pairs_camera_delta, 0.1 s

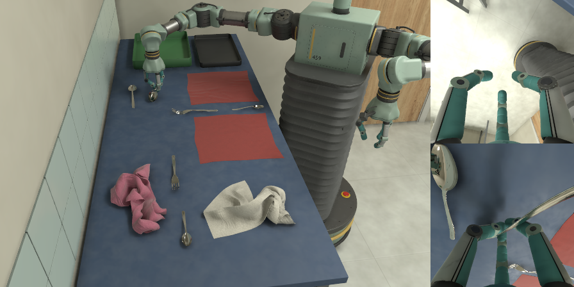R -266 -251 1710, 0 79 61, 100 4 -5, 2, tips 0 -1 143, 11 8 147, -12 6 147. L 509 -16 1217, 0 80 61, -89 -28 37, 40, tips 0 28 146, 24 -14 147, -24 -14 147. Base. Camera 874, 0 -80 -61

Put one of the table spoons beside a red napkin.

R: position x=+0 y=-8 z=-6 grip=-2 thumb thumb_x=+0 thumb_y=+0 thumb_z=+0 index index_x=-1 index_y=-2 index_z=-1 middle middle_x=+1 middle_y=+0 middle_z=+0 | L: rotation rx=+0.0 ry=+0.0 rz=+0.1 grip=+1 thumb thumb_x=+0 thumb_y=+1 thumb_z=+0 index index_x=+0 index_y=+0 index_z=+0 middle middle_x=+0 middle_y=+0 middle_z=+0 | base forward=+0 left=+0 turn_left=+0.0
